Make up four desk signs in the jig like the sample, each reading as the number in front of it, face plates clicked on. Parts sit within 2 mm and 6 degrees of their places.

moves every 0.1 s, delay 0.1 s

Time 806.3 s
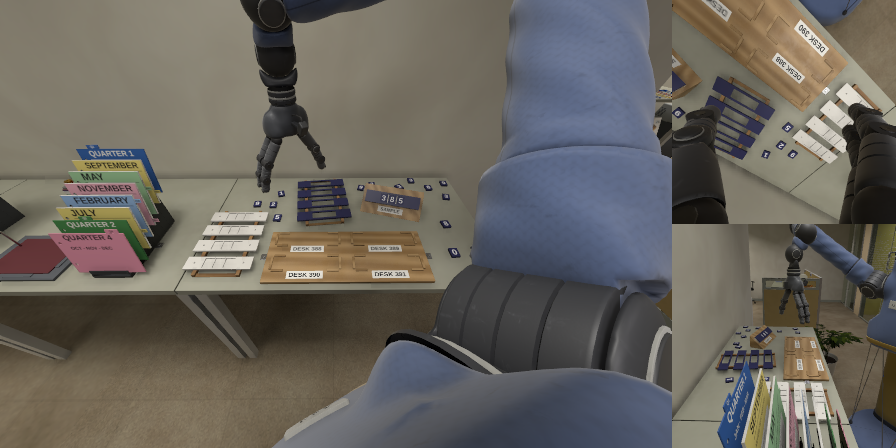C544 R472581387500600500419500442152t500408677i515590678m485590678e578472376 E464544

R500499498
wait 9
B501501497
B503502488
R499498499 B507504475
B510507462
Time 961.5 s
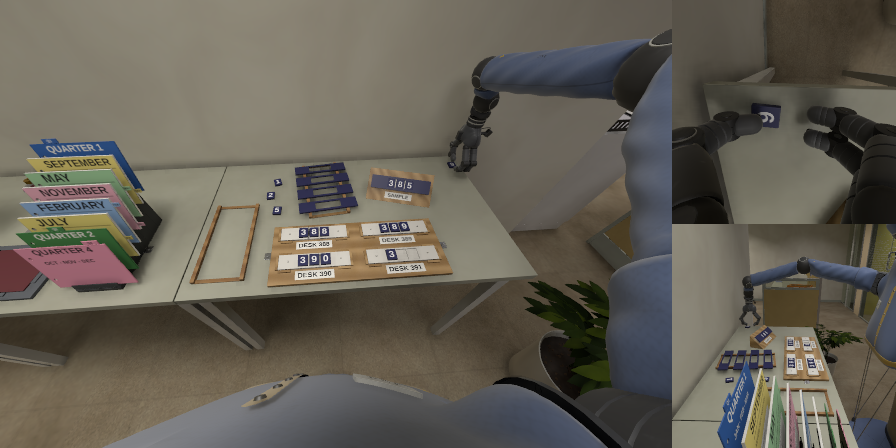C550 R631645455500600497505497400047t500464659i515534660m485534660e632527351 E501550

R499510495
R499508497
R500502496
R500501491e501501499
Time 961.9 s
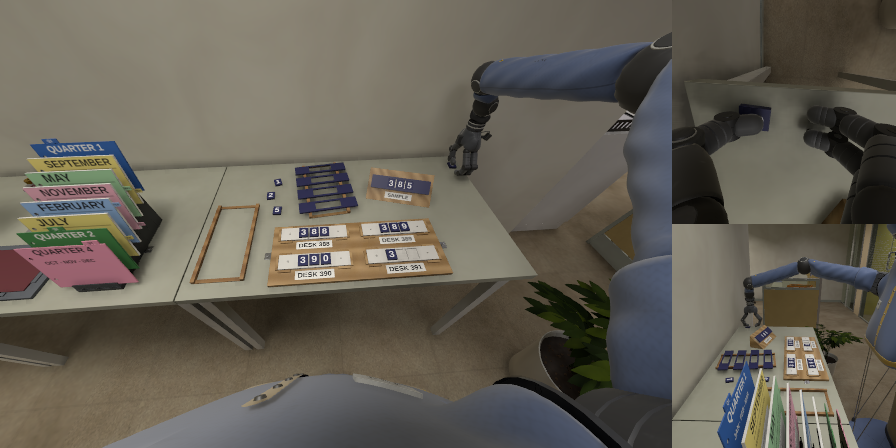C550 R631648453500600496508496400047t500465658i515534660m485534660e633527350 E501550

R500501489
R500500492
R500498499
R499492502t500498502
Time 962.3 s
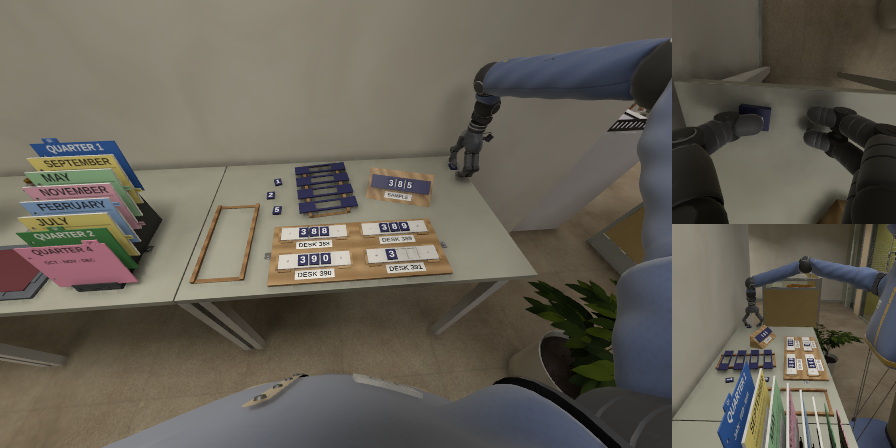C550 R631647450500600496508496400047t500465658i515534660m485534660e636525348 E501550

R498487503500501499500
R498488508501503499500t500499500
R498494514502505500500t500501499
R498499517503506500500t500501499
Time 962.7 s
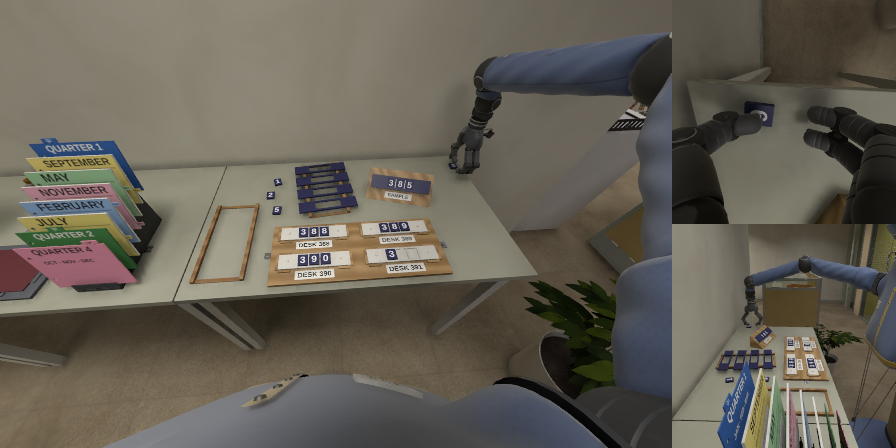C550 R631644452501600496506496400048t500464659i515534660m485534660e634524349 E501550

R497499517503506500500
R497498510
hold
hold
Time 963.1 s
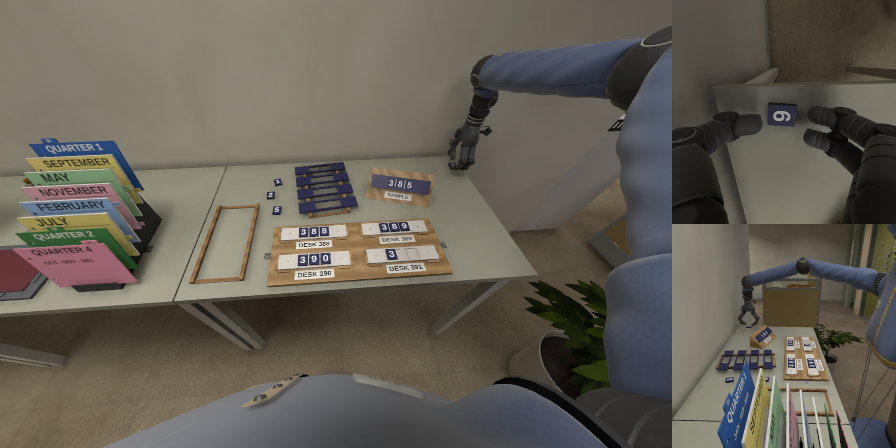C550 R630644459500600499499499400047t500464659i515534660m485534660e629527352 E501550

hold
R500505499500501500500t500503500i500496500m500496500
R501512499t500504500i500495500m500495500
R500510499500501500500m500495500
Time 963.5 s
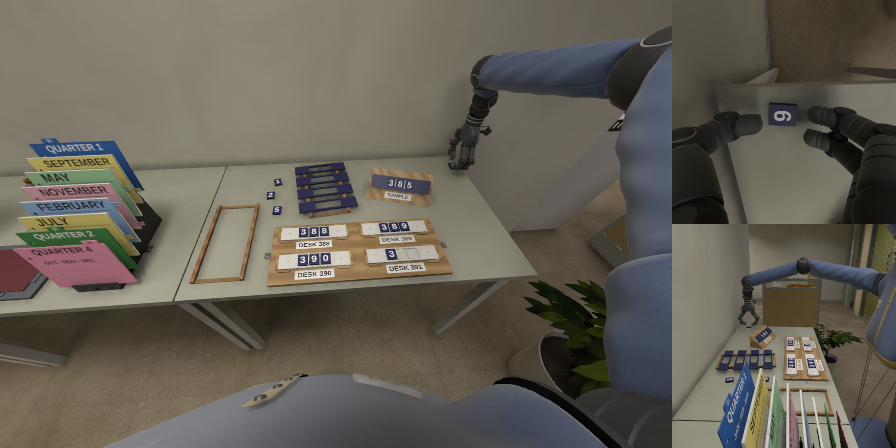C550 R630646459500600499498499400044t500466659i515533660m485533660e629529353 E501550

Rt500506500i500495500m500495500
Ri500495500m500495500
Rt500504500i500495500m500495500
Rt500503500i500495500m500495500
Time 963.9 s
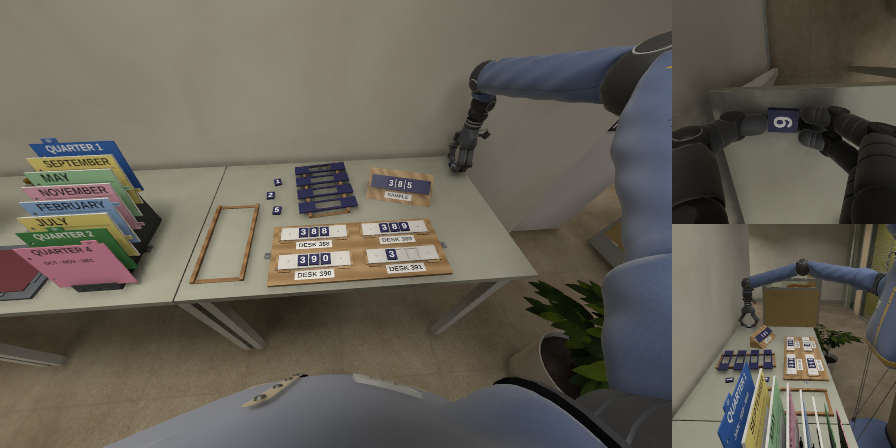C550 R630648459500600499497499400032t500472659i515527660m485526660e629529353 E501550

Ri500495500m500495500
Rt500498500i500499500m500499500
R499498498t500500499i500499499m500499499
R499493498t500503497i500498498m500498498
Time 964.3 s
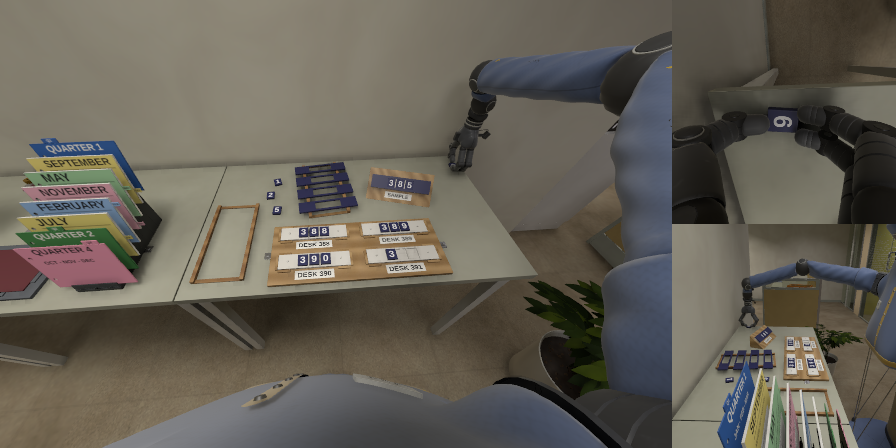C550 R631648459500600499497499400029t500472659i515523661m485523660e630529353 E501550

R499486498t500503498
R496476494500499500500t500505499i500496499m500496499
R491469487t500505499i500495499m500495499
R483466475500499500500
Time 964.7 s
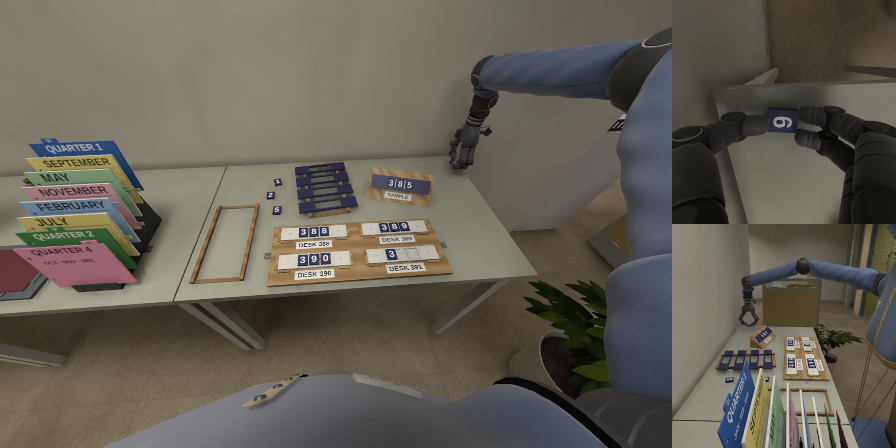C550 R630641458500600499498499400029t500472659i515523660m485524660e632524349 E501550

R477469466t500506497i500495498
R473474459500499500500e525479476
R471479456
R469484454499499500500
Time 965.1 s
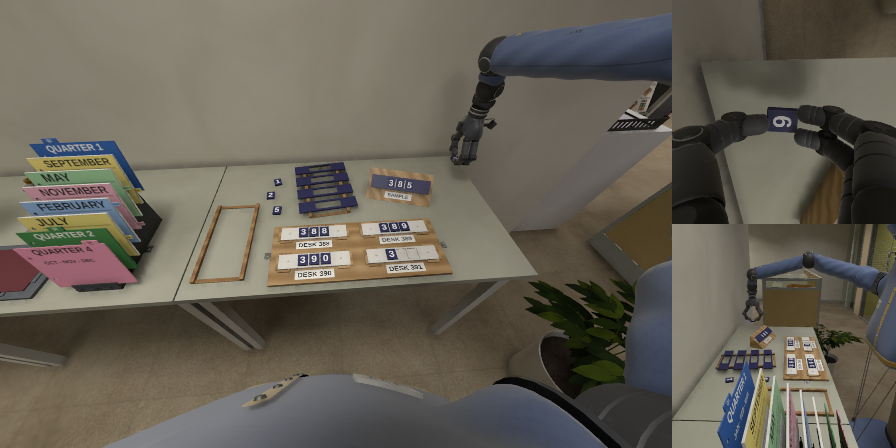C550 R622631446500600500499500400029t500472659i515523660m485523660e641516341 E501550

R468487454
R467489454499499501500
R468491453e515493483
R467492452498499501500e514495484
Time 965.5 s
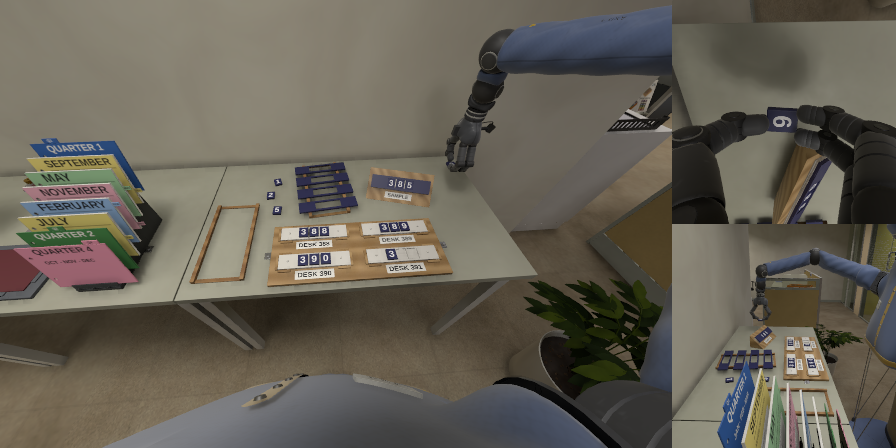C550 R608625425501600501500501400029t500472659i515523660m485523660e654510328 E501550

R467493453e512498487
R468495453499499501500e511501488
R468497453499499501500e510500489
R467498453
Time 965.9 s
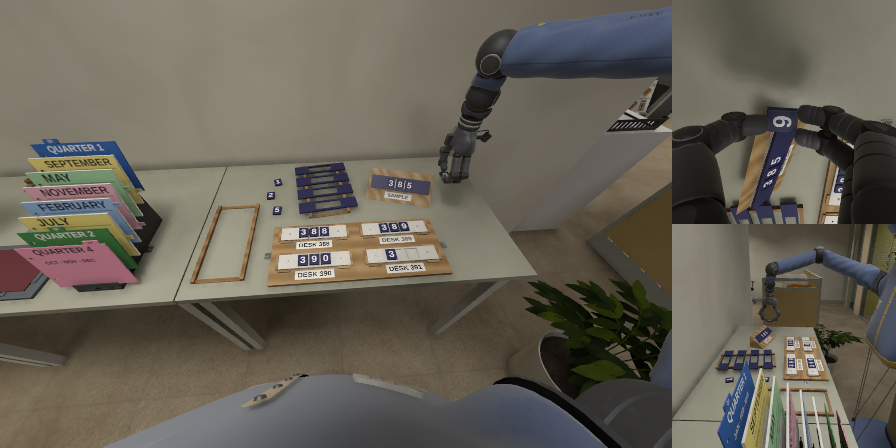C550 R595623406501600501502501400029t500472659i515523660m485523660e659508322 E501550

R466499453499498500500
R468501453
R467501452e504501496
R468503452498499501500e501500498
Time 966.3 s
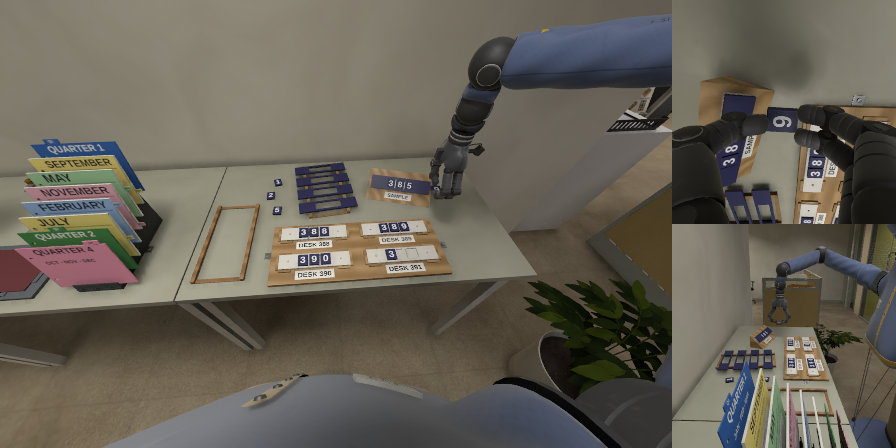C550 R582623387501600501504501400029t500472659i515523660m485523660e661508320 E501550

R468504453e499500501
R468506454e498502504
R467507453499499501500e496503506
R468510454e493505509
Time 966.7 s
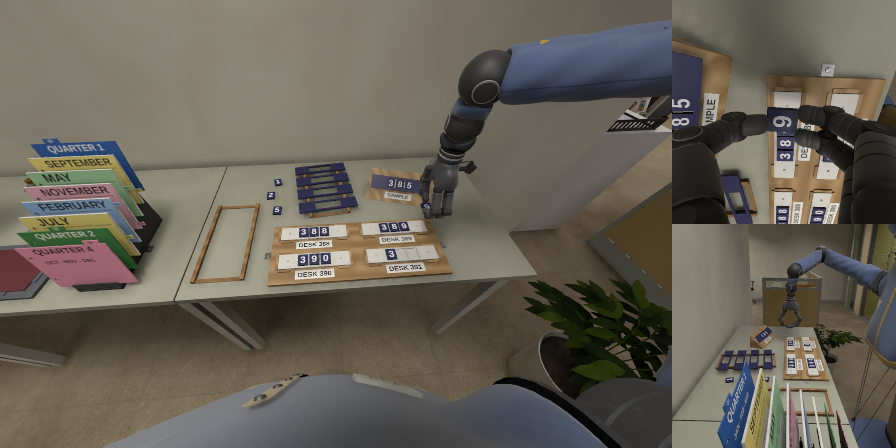C550 R569626368501600500505500400029t500472659i515523660m485523660e659507321 E501550

R469513455499499500500e491505513
R471516458e488508517
R474518463499499501500e488509516
R480520471
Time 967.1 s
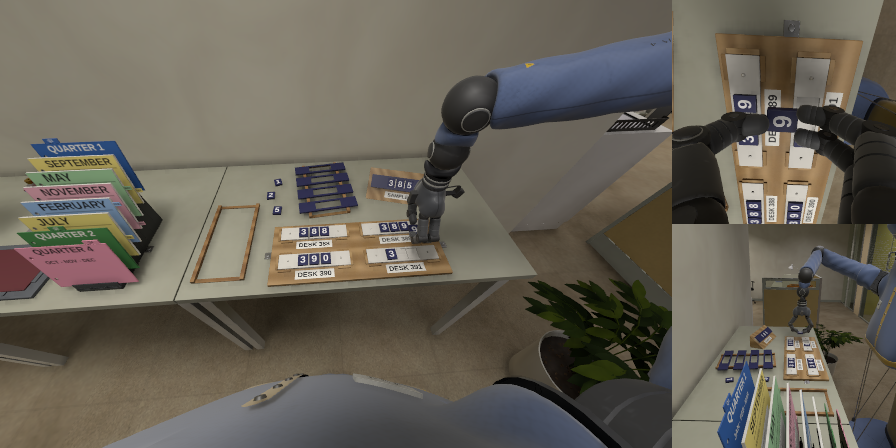C550 R558630352501600501506501400029t500472659i515523660m485523660e655508327 E501550

R486520480499499501500
R492517488
R496511494
R498505498
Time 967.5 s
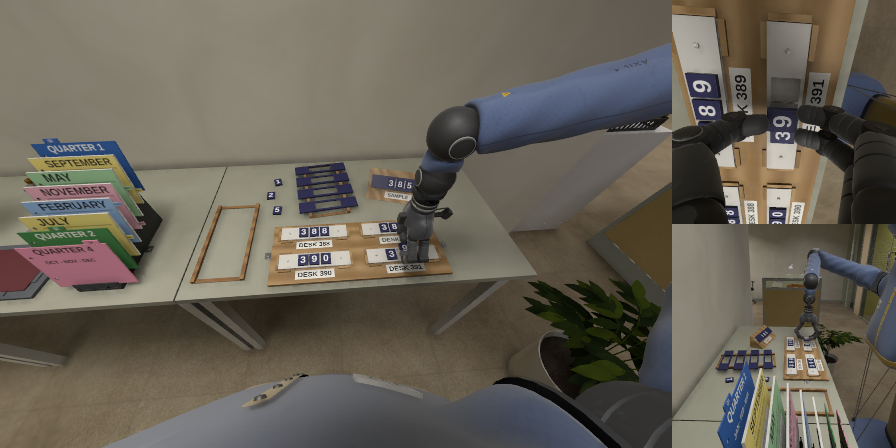C550 R552640343500600500507500400029t500472659i515523660m485523660e651513333 E501550

hold
hold
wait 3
R499499500
hold
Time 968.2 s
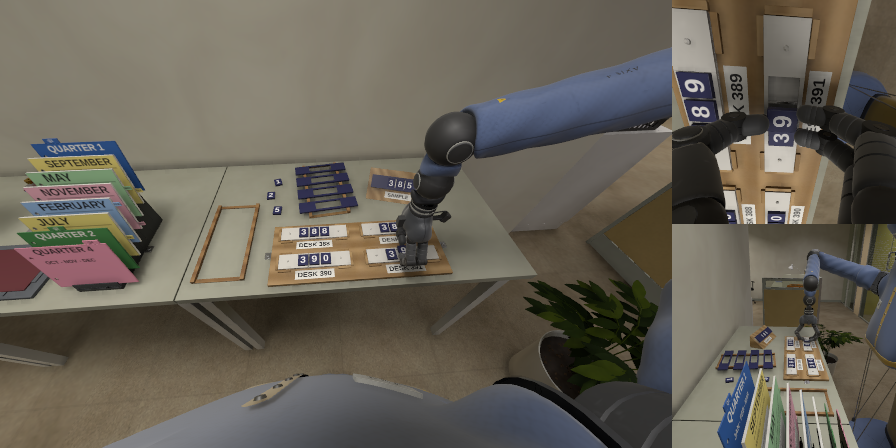C550 R552640343500600499507499400029t500472659i515523660m485523660e651514333 E501550

hold
hold
R499503499
R499507498500499499500
R499507499
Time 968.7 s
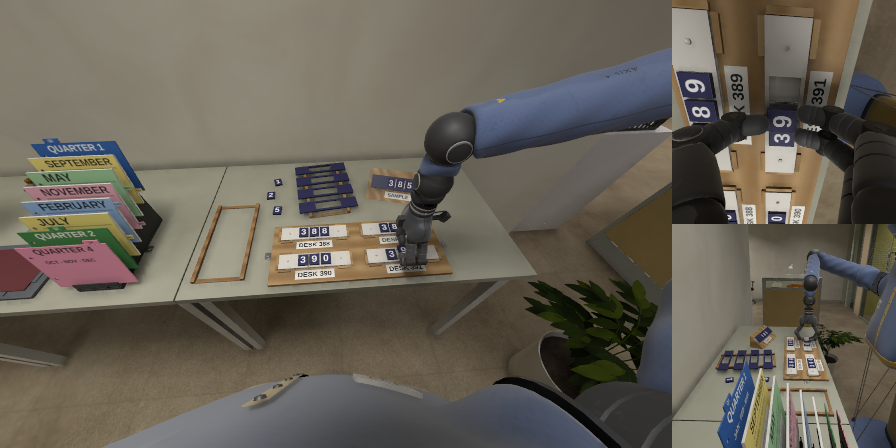C550 R552642343500600499507499400029t500472659i515523660m485523660e650515334 E501550

R499505499
R499503499
hold
R499500499
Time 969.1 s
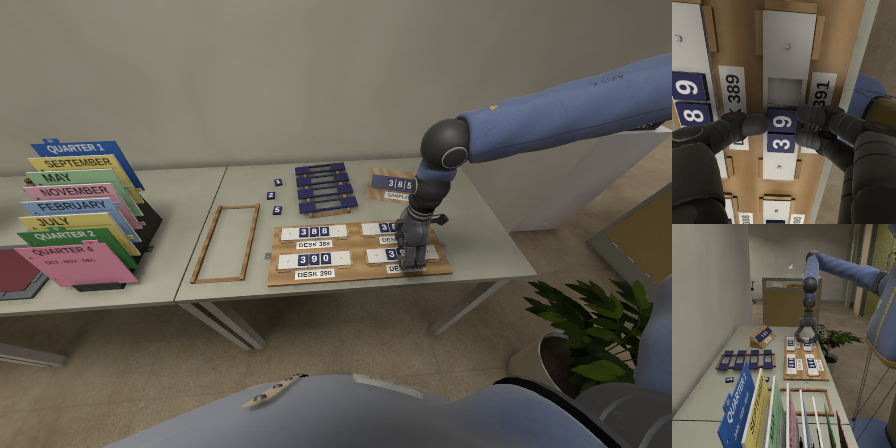C550 R552644343501600499508499400029t500472659i515523660m485523660e650516335 E501550

hold
hold
Rt500505498i500497499m500497499
R500499499t500502500i500499500m500499500
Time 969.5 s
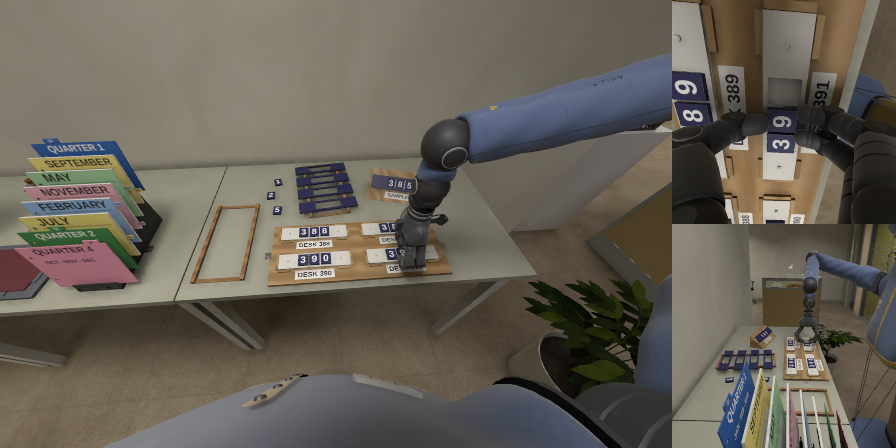C550 R552644343500600499508499400029t500472659i515523660m485523660e650516335 E501550

R500497499t500499500i500501500m500501500
R499495499t500498500i500502500m500502500
R498491500t500496500i500504500m500504500
R495488502500499500500t500492500i500511500m500510500e501492497
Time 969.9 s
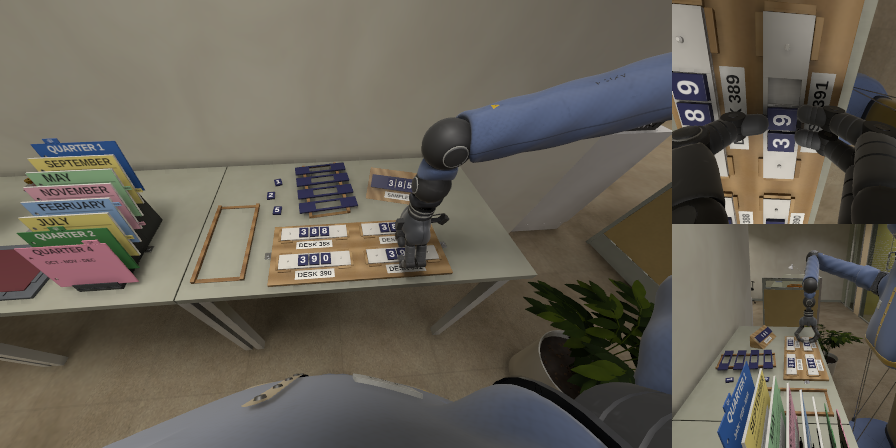C550 R552642343500600499508499400032t500470659i515525660m485525660e650515335 E501550

R486487509500498500500t500494499m500509500e491491505
R476488518500497500500t500497499e480490514
R466489527500497500500i500502500e470491521
R459490532500497500500e464492525
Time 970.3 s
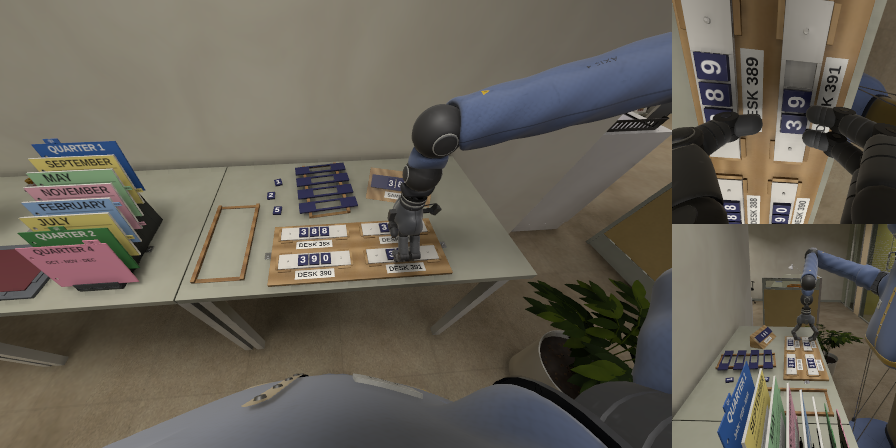C550 R543638350500600499511499401047t500464658i515534660m485533660e641510340 E501550

R456491533501497500500e461495526
R455492534501497500500e461495525
R456494534e460498523
R456496534500498500500e461499522
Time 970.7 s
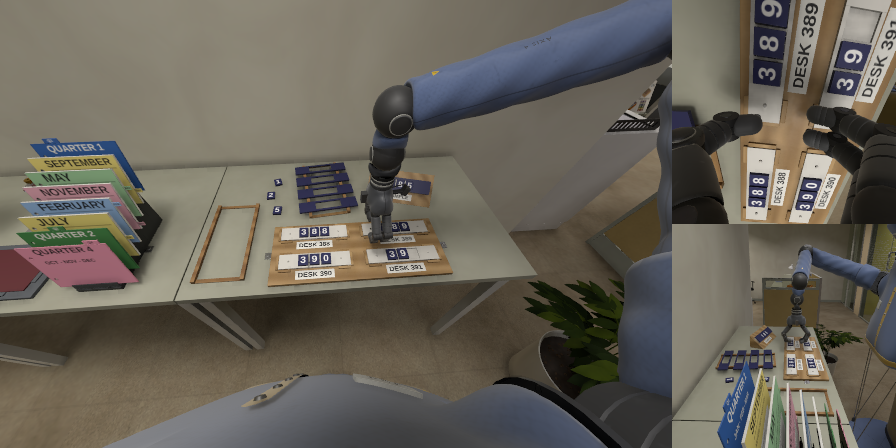C550 R525635365501600499515499401047t500464658i515534660m485534660e623507351 E501550

R456497534501497501500e461502520
R455497534501496501500e459502519
R456498534501497500500e459503518
R456498534501497500500e458504517
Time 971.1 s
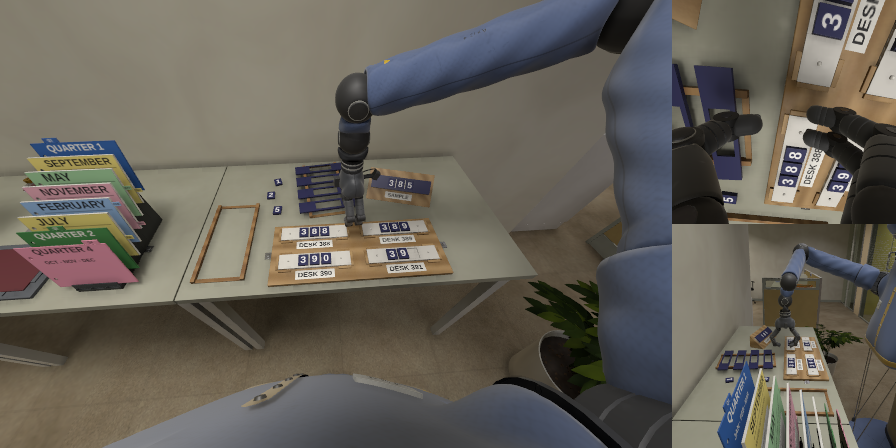C550 R510634377501600499519499402047t500464658i515534660m485534660e609507357 E501550

R456499535e458503515
R456500534501498501500
R456500534501497501500
R457501534501497500500
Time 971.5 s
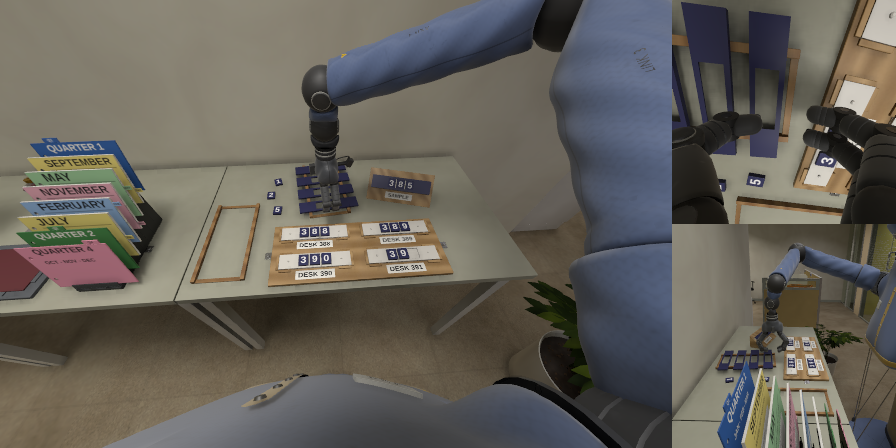C550 R489635394500600498523498403047t500464658i515534660m485534660e586509365 E501550

R456501534501497500500
R455502534502497500500
R456504534502497500500e448510507
R456505534501497500500e447511505
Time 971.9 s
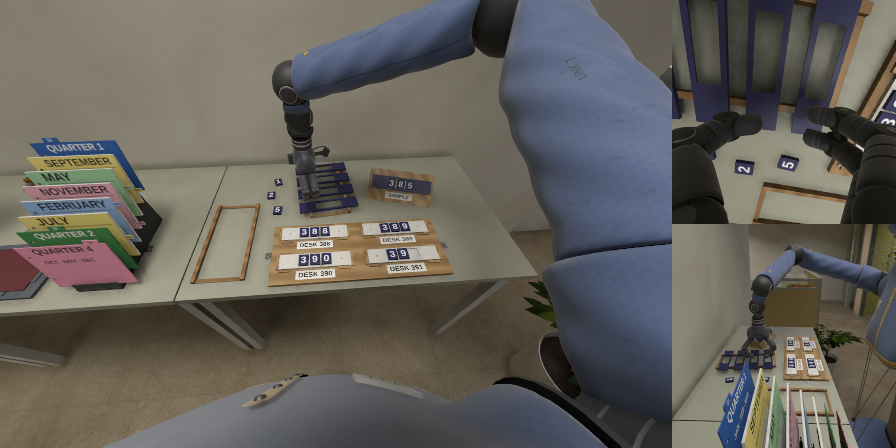C550 R474635406501600499527498404047t500464658i515534660m485534660e570511368 E501550

R456505535501497501500e446512503
R457506534
R460508532502498500500
R463511529502497500500
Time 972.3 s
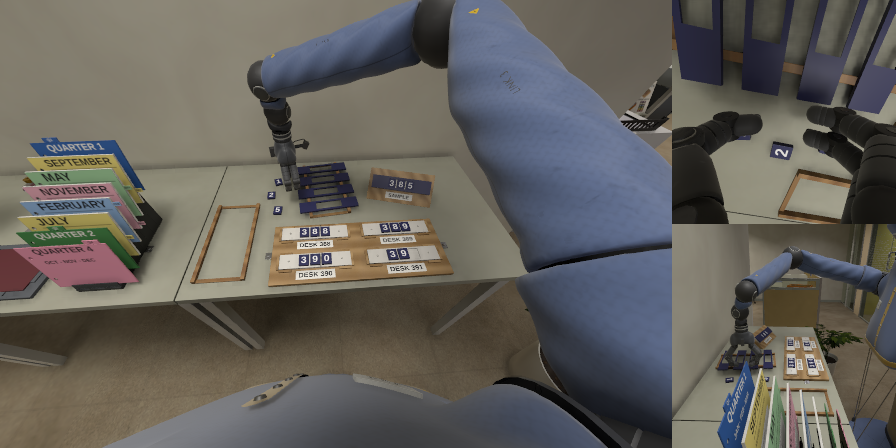C550 R456638421500600498530498405047t500464658i515534660m485534660e547515369 E501550

R469511524502497500500
R477510519
R484508513501499500500
R491505508
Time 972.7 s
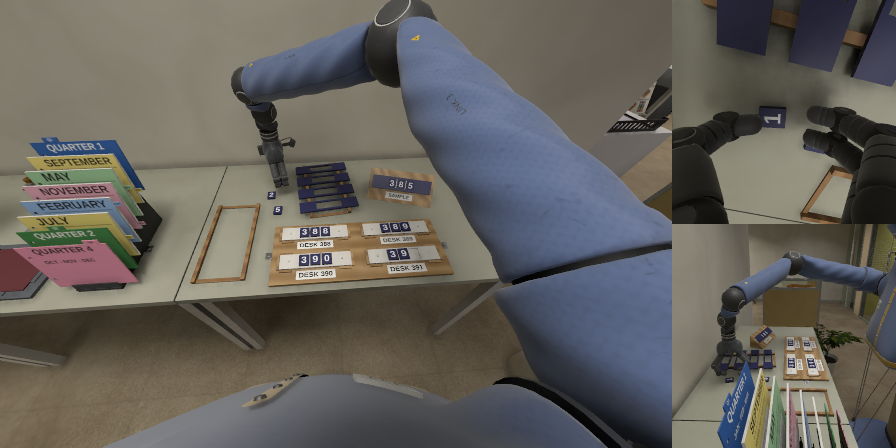C550 R443643431501600499534498406047t500464658i515534660m485534660e526524367 E501550

R496502503
hold
hold
hold
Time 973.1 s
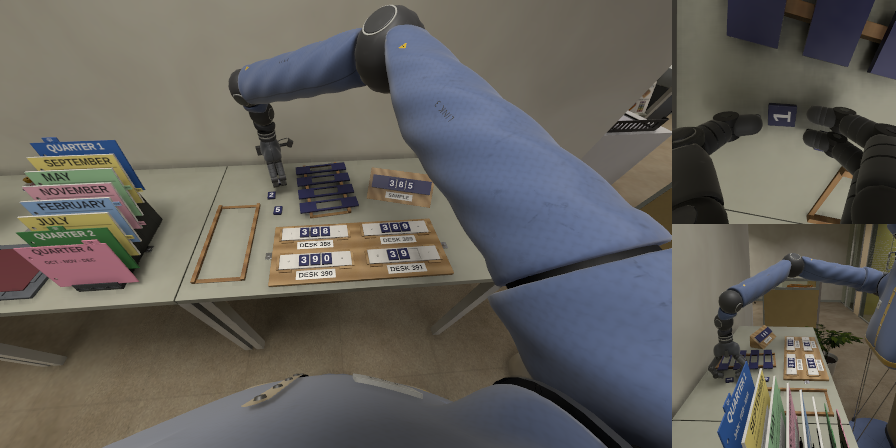C550 R442644432501600499534499406047t500464658i515534660m485534660e524524367 E501550

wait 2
R501499499
hold
R501499499
hold
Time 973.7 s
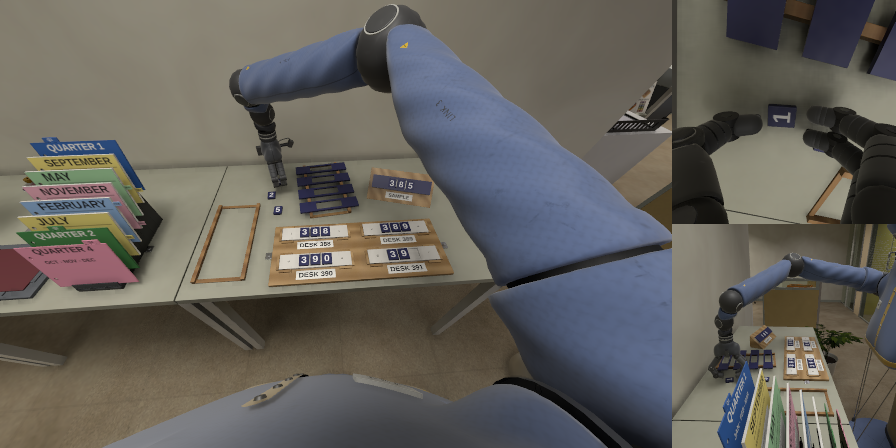C550 R442644432501600499534499406047t500464658i515534660m485534660e525524367 E501550

hold
R499507499500501500500t500503500i500495500m500496500
R498513499500502500500t500504500m500495500
R498511499i500495500m500495500
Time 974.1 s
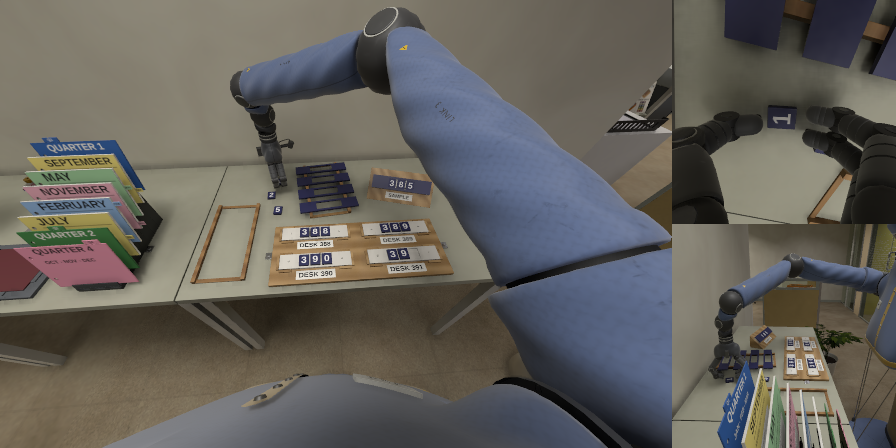C550 R442646432501600499533499406043t500466658i515532660m485532660e524525367 E501550

Rt500506500i500495500m500495500
Ri500495500m500495500
Rt500504500i500495500m500495500
Rt500503500i500495500m500495500
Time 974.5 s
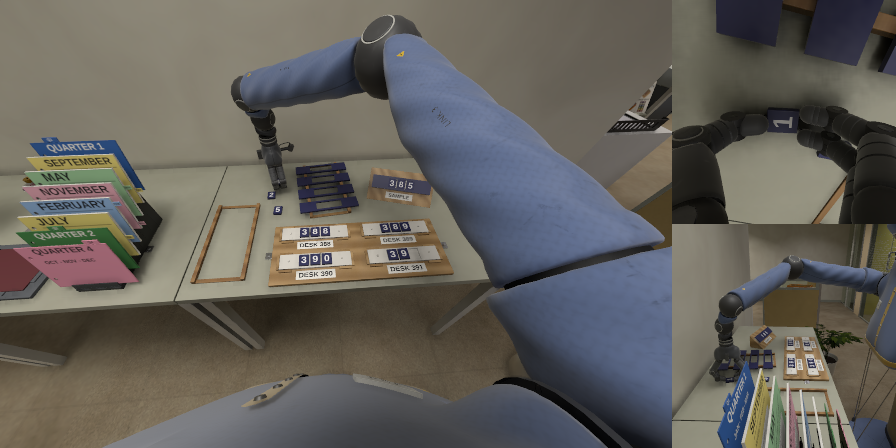C550 R442648432501600499532499405030t500472659i515525660m485525660e524527368 E501550

Rt500498500i500498500m500495500
Rt500500499i500499499m500499500
R500499499t500502498i500499499m500500499
R501493498i500499499
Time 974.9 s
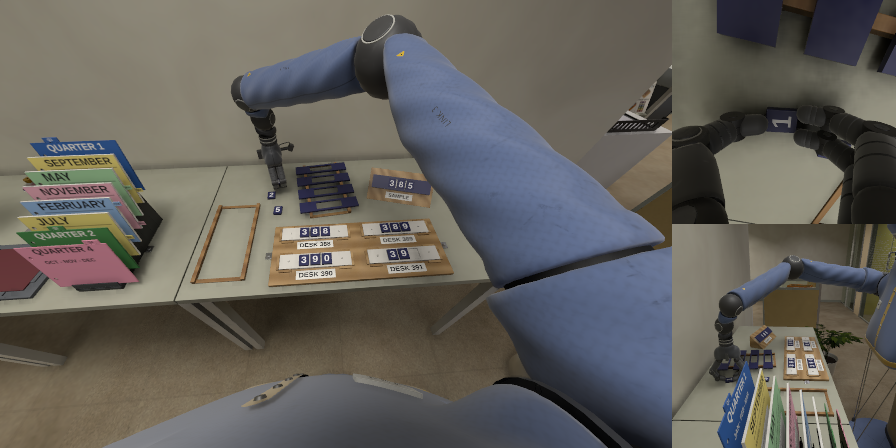C550 R442648432501600499532499405029t500471658i515523660m485523660e524527368 E501550

R504487496500501500500t500504499i500497500m500498500
R513482489500502500500t500504499i500496499m500497499
R524481481500503500500t500505499
R535481473500503500500t500506498i500495498m500496498
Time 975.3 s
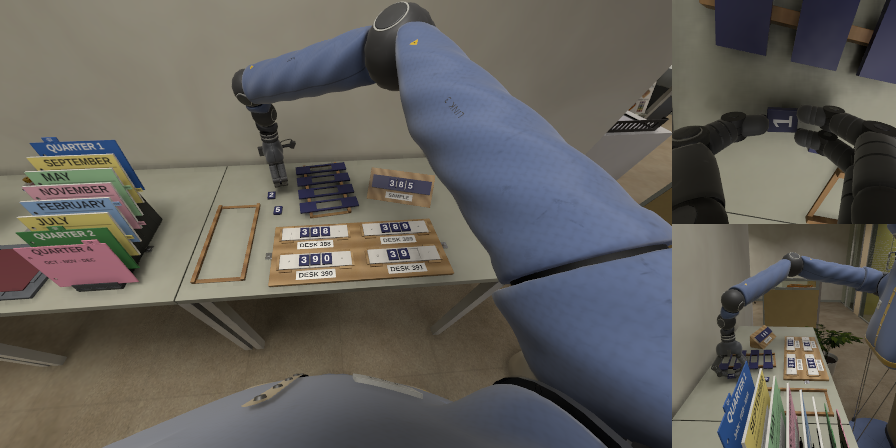C550 R448642428501600500530499404029t500472659i515523660m485523660e533522368 E501550

R542483469500502500500e556480503
R545486465499502500500i500494498m500495499e558482501
R545488464499503500500e557486499
R546490464499503500500e556490498
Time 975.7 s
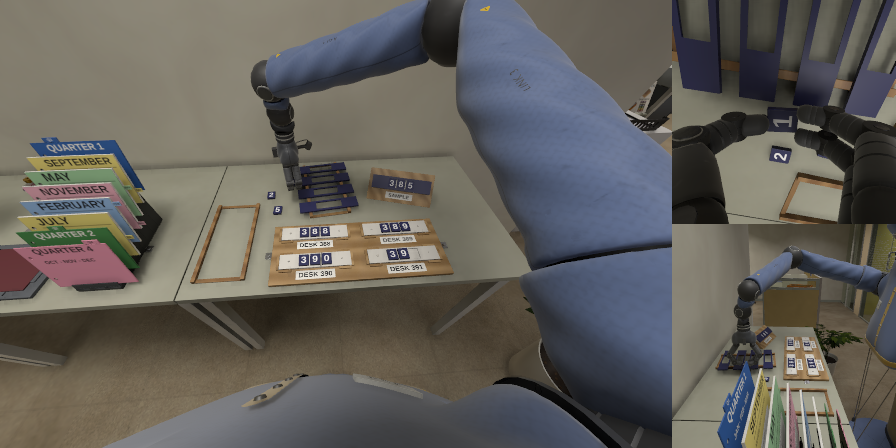C550 R465636415500600501526501403029t500472659i515523661m485523661e558513369 E501550

R546492464499503500500e554493496
R546493464e552494494
R546495464498502499500e551495492
R546496464498503499500e550496490
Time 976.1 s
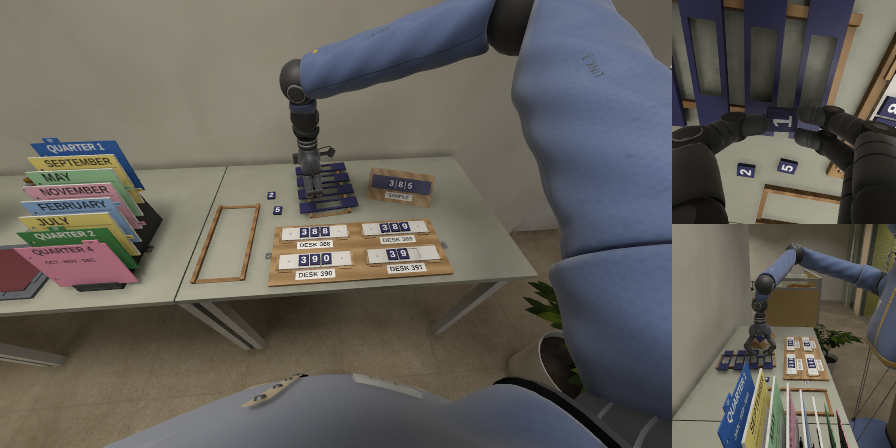C550 R484634401500600501523501403029t500472659i515523661m485523661e580509366 E501550

R546497464499503500500e550497488
R546497464499503500500
R547497464
R546499463498502499500
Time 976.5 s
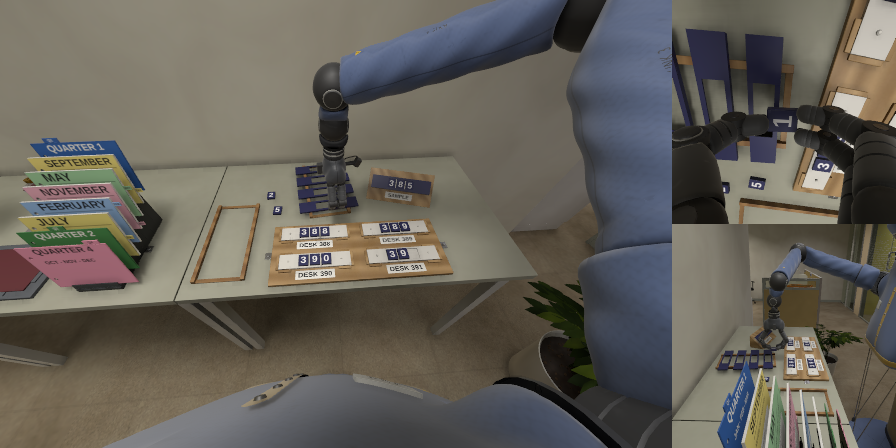C550 R504633386499600501519501402029t500472659i515523661m485523661e602508360 E501550

R545500464499503499500e546500482
R545501464499503499500e546500480
R546501464499503499500e548501477
R547502464499503499500e549504475
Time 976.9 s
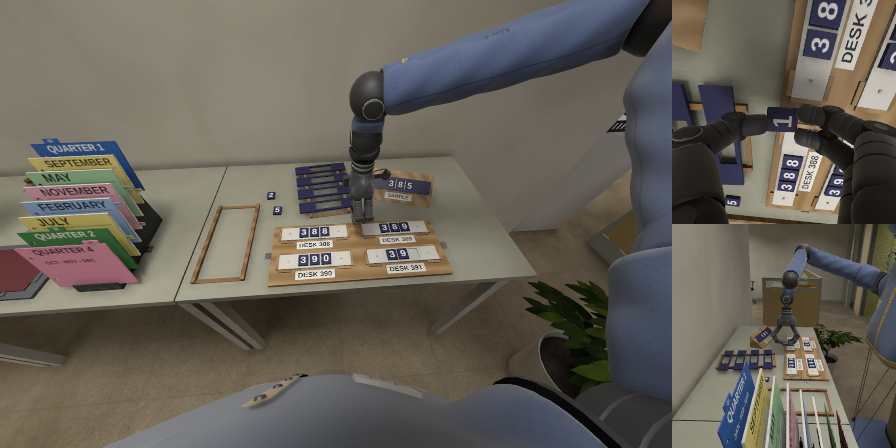C550 R521633373500600501516501401029t500472659i515523661m485523661e617507354 E501550

R547503464499503499500e548506473
R546504464e549506471
R546505465499502499500e548508469
R544506467499503499500e545511469
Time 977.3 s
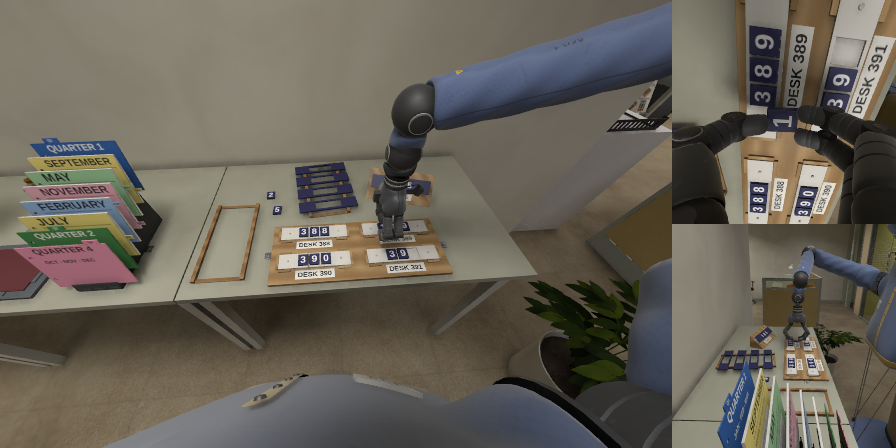C550 R540635359500600500512500401029t500472659i515523661m485523661e636509343 E501550

R540508468499503499500e543513469
R533509473499502499500e536513473
R526508478499502499500e527512478
R517506485e518509485
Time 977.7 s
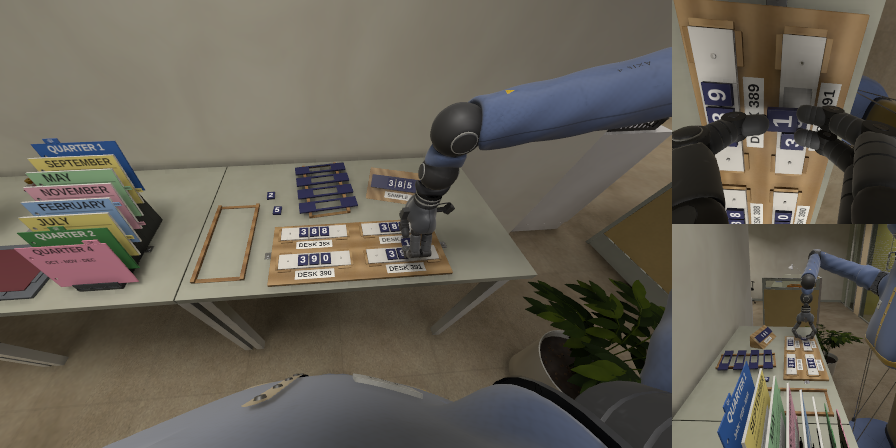C550 R556639347500600500508500400029t500472659i515523661m485523661e653513331 E501550

R510505491e513507490
R504502495500500500500e508504493
R501500498
hold
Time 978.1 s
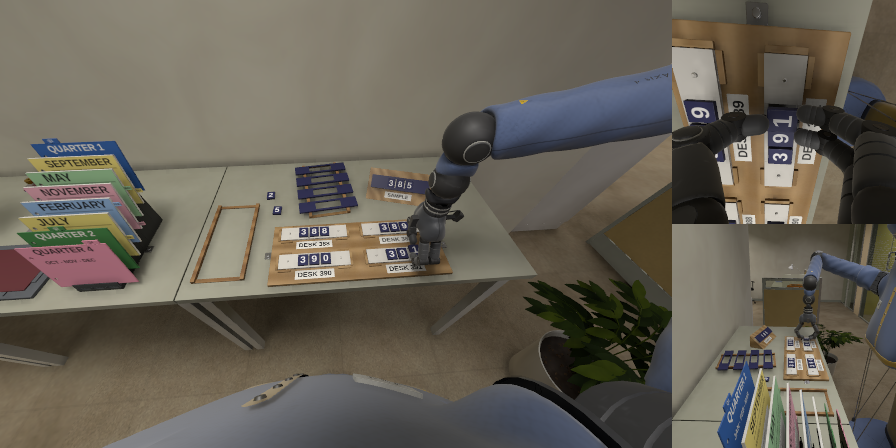C550 R561641344500600500507500400029t500472659i515523661m485523661e659515326 E501550

hold
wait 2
R498498499
R497498499
hold
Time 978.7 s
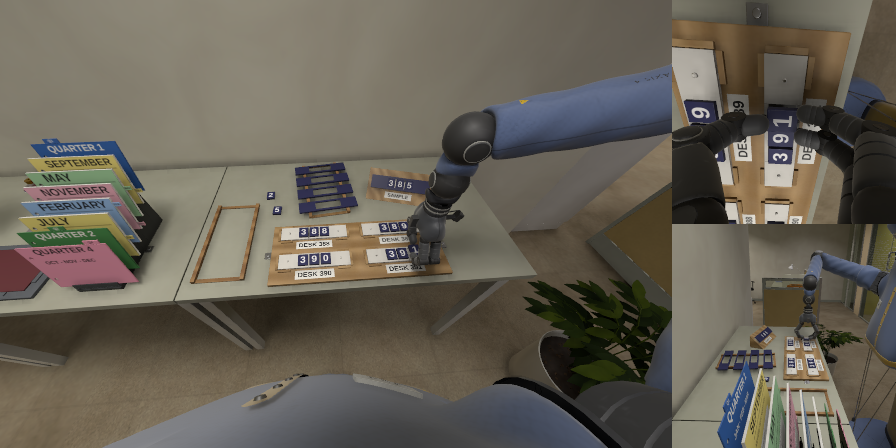C550 R560641344500600500507500400029t500472659i515523661m485523661e658515326 E501550

hold
hold
R500503499
R500507499
R500507499500501500500
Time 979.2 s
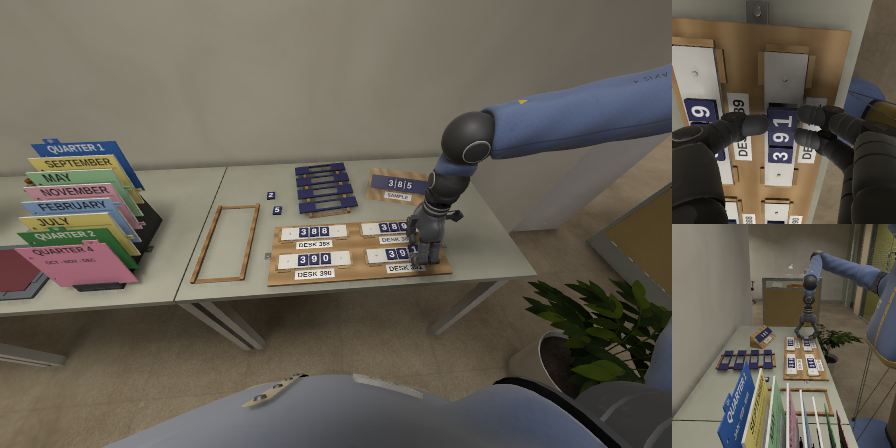C550 R560642344500600499507499400029t500472659i515523661m485523661e658517327 E501550

R499504499
R499502499
R499501499
R499500499
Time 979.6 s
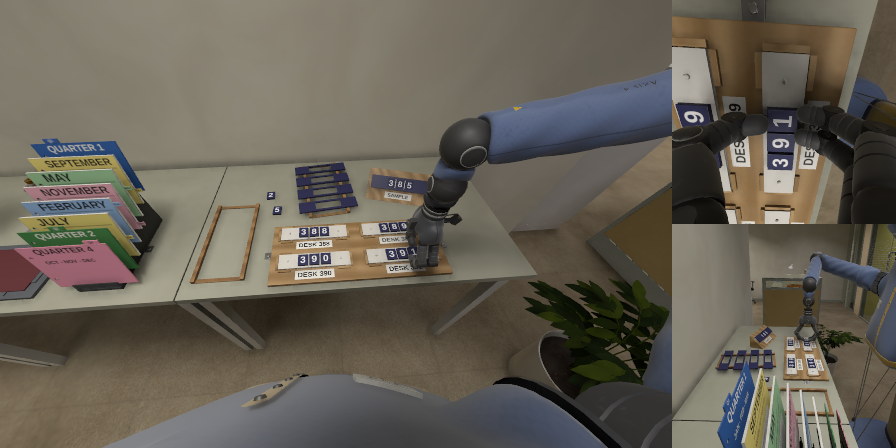C550 R560644344500600499507499400029t500472659i515523661m485523661e658518327 E501550

hold
R499499499
hold
Rt500504499i500495498m500496498
Rt500501499i500498499m500499499
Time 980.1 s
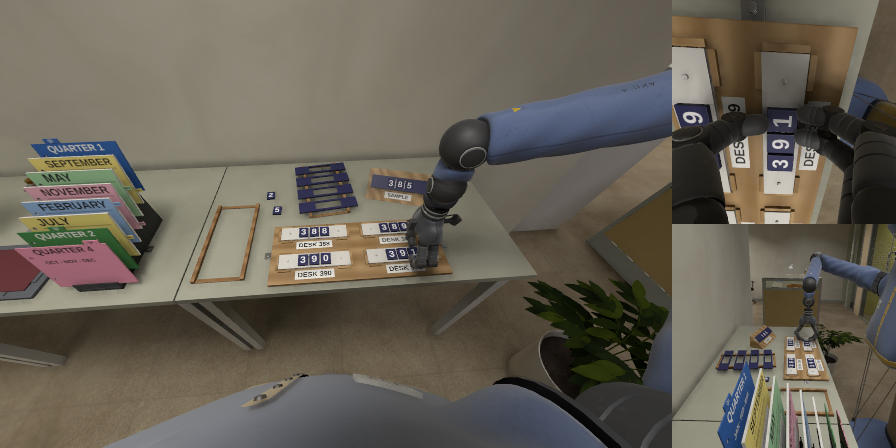C550 R560644344500600499507499400029t500472659i515523661m485523661e658518327 E501550

R499498499t500499500i500501500m500501500
R499496499t500498499i500503500m500503500
R499495499t500496500i500504500m500504500
R498491500t500492501i500511500m500511500
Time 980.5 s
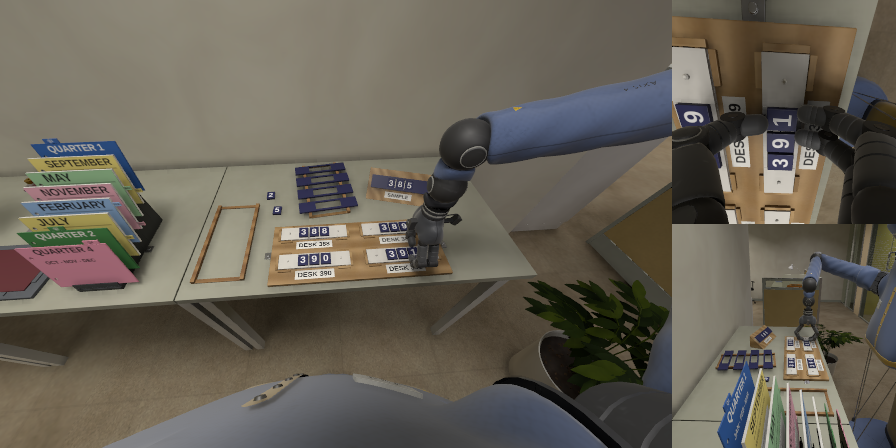C550 R560643344500600499507499400033t500469659i515525661m485525660e658517327 E501550

R497487502500499500500t500494500m500509500
R490483510t500497500
R482482520500499499500t500500499
R474483531500499499500e474485520
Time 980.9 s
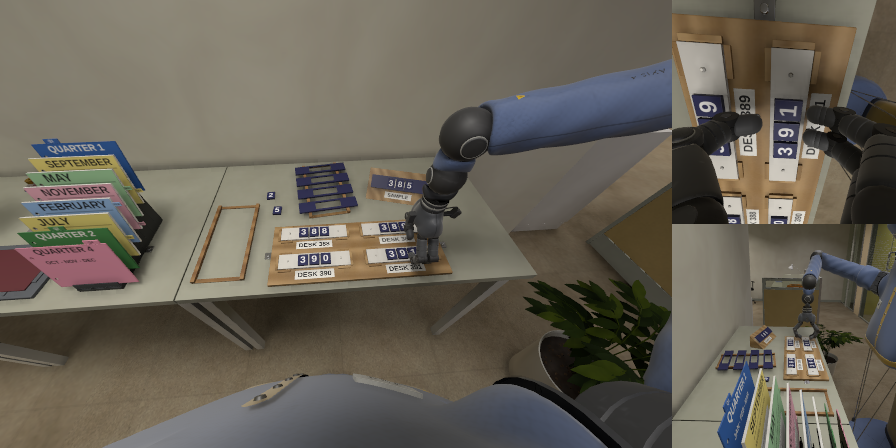C550 R557638348500600499508499400047t500464659i515534661m485534661e655514329 E501550

R468484538500498500500e469485523
R466486540i500500499
R465488541501499500500
R465492541501499500500
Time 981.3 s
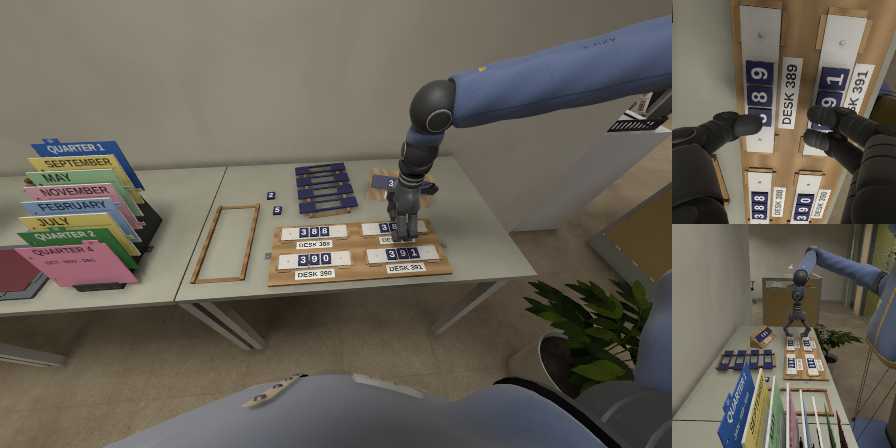C550 R544632364500600499510499400047t500464658i515534660m485534661e640508340 E501550

R464493542501498500500e464496524
R464495542e463497523
R464495543501499500500e464499522
R465496542501499500500e464501521
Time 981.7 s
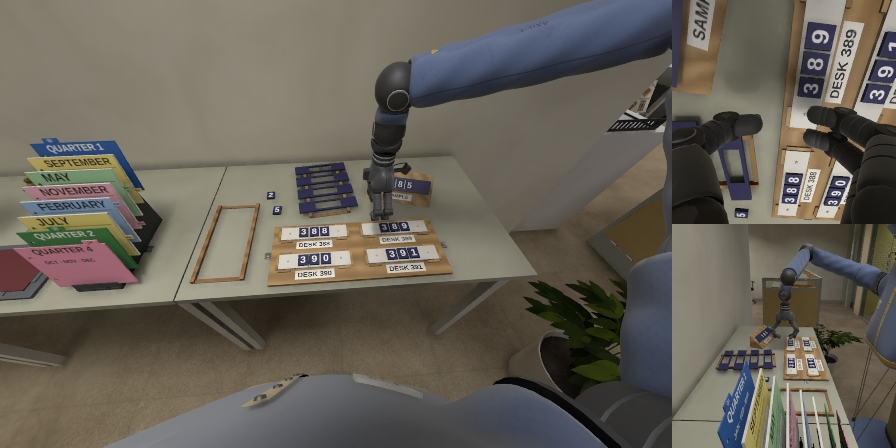C550 R529630382501600499512499401047t500464658i515534660m485534661e624506350 E501550

R465497542501499501500e463502520
R465499541501498501500
R464500543
R465501542501499500500
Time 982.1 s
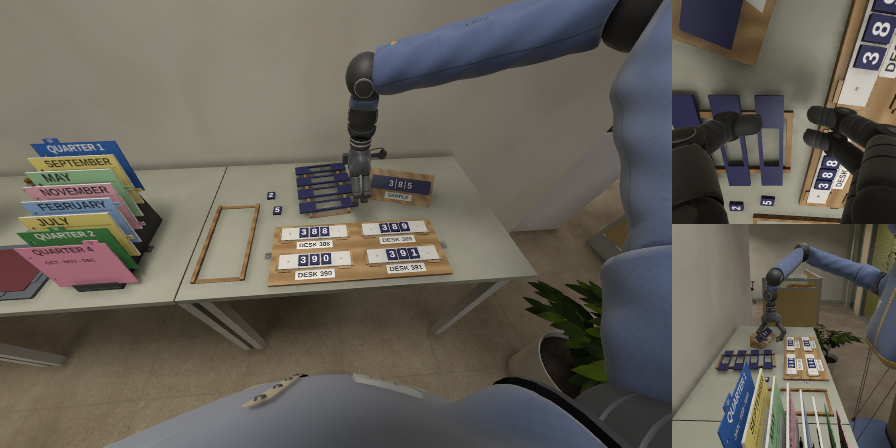C550 R515630400500600498514498401047t500464658i515534660m485534661e607507358 E501550

R464502542501499500500
R464504542502498500500
R465505542e452508515
R467506540502499500500
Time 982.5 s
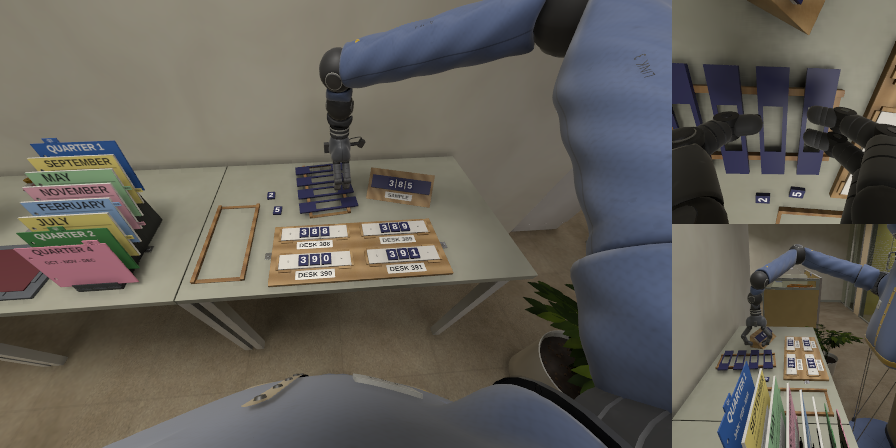C550 R500632418500600499516499401047t500464658i515534660m485534661e588510365 E501550

R470507535501499500500
R476510529501499500500
R482509523
R488507515
